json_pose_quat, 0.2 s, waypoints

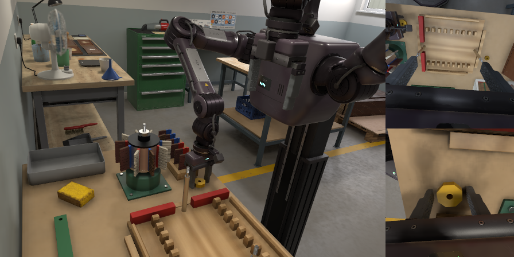R 366 -12 17, -1 0 -100, 99 15 -1, 56. L 375 239 423, 0 0 -100, 0 100 0, 110. Base. Camera 812 688 609, -45 -79 -43, -89 46 9
{"right": {"position": [0.366, -0.012, 0.017], "rotation": [0.001, -0.650, -0.760, 0.004], "gripper": 0.056}, "left": {"position": [0.375, 0.239, 0.423], "rotation": [0.001, 0.000, -1.000, 0.001], "gripper": 0.110}, "base": [0.000, 0.000, 0.000]}

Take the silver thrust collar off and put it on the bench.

{"right": {"position": [0.366, -0.012, 0.026]}, "left": {"rotation": [0.000, 0.000, -1.000, 0.000]}}
